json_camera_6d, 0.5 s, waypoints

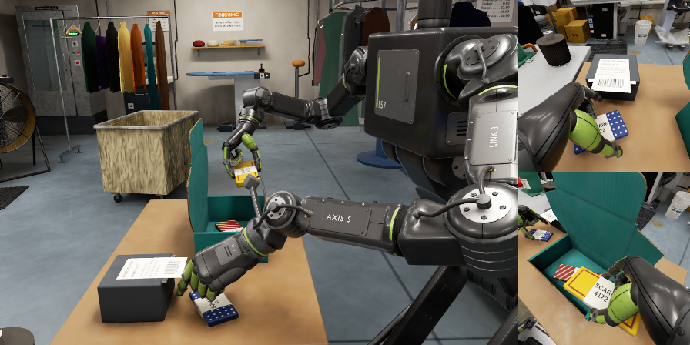R -37 -5 1142, 31 93 -17, -92 25 -29, 38, tips 14 11 124, 15 82 125, 6 45 63, -10 42 56, -22 42 51. L -94 206 789, -22 69 69, 89 -14 43, 62, tips 15 5 124, 15 -100 125, 6 -43 74, -10 -40 66, -21 -39 60. Base. Camera 458, -2 -96 -28
{"right": {"position": [-0.037, -0.005, 1.142], "rotation": [0.225, -0.250, -0.942, -0.924, 0.253, -0.288], "gripper": 0.038, "thumb": [0.014, 0.011, 0.124], "index": [0.015, 0.082, 0.125], "middle": [0.006, 0.045, 0.063], "ring": [-0.010, 0.042, 0.056], "little": [-0.022, 0.042, 0.051]}, "left": {"position": [-0.094, 0.206, 0.789], "rotation": [-0.390, -0.713, 0.583, 0.893, -0.140, 0.427], "gripper": 0.062, "thumb": [0.015, 0.005, 0.124], "index": [0.015, -0.100, 0.125], "middle": [0.006, -0.043, 0.074], "ring": [-0.010, -0.040, 0.066], "little": [-0.021, -0.039, 0.060]}, "base": [0.000, 0.000, 0.000]}

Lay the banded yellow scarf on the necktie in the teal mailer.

{"right": {"position": [-0.057, 0.053, 1.032], "rotation": [0.301, -0.293, -0.908, -0.927, 0.136, -0.351], "gripper": 0.023, "thumb": [0.016, 0.028, 0.122], "index": [0.016, 0.064, 0.123], "middle": [0.006, 0.045, 0.063], "ring": [-0.010, 0.042, 0.057], "little": [-0.021, 0.041, 0.051]}, "left": {"position": [-0.094, 0.206, 0.788], "rotation": [-0.390, -0.713, 0.582, 0.893, -0.140, 0.427], "gripper": 0.062, "thumb": [0.015, 0.005, 0.124], "index": [0.015, -0.099, 0.125], "middle": [0.006, -0.043, 0.074], "ring": [-0.010, -0.040, 0.066], "little": [-0.021, -0.039, 0.060]}, "base": [0.000, 0.000, 0.000]}
